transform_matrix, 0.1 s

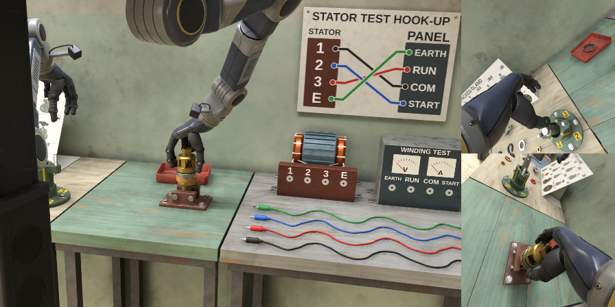R 494 -25 105, 0 0 -100, 12 99 0, 61, tips 15 8 124, 24 85 126, 6 85 125, -10 40 66, -22 39 60. L 397 285 223, 0 0 -100, -97 -23 0, 68, tips 15 -5 124, 24 -88 126, 6 -88 125, -10 -40 66, -22 -39 60. Base. Camera -718 -680 548, 88 39 -28, 41 -91 3
right matrix: -0.992 0.123 0.000 0.494 0.123 0.992 0.001 -0.025 0.000 0.001 -1.000 0.105; gripper: 0.061; thumb: 0.015 0.008 0.124; index: 0.024 0.085 0.126; middle: 0.006 0.085 0.125; ring: -0.010 0.040 0.066; little: -0.022 0.039 0.060
left matrix: 0.226 -0.974 -0.001 0.397 -0.974 -0.226 -0.001 0.285 0.001 0.001 -1.000 0.223; gripper: 0.068; thumb: 0.015 -0.005 0.124; index: 0.024 -0.088 0.126; middle: 0.006 -0.088 0.125; ring: -0.010 -0.040 0.066; little: -0.022 -0.039 0.060
base: 0.000 0.000 0.000

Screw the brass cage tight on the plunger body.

right matrix: -0.949 -0.316 -0.001 0.494 -0.316 0.949 0.001 -0.024 0.001 0.002 -1.000 0.105; ring: -0.010 0.040 0.065; little: -0.021 0.039 0.060
left matrix: 0.226 -0.974 -0.001 0.398 -0.974 -0.226 -0.001 0.285 0.001 0.001 -1.000 0.223; index: 0.024 -0.089 0.125; little: -0.021 -0.039 0.060
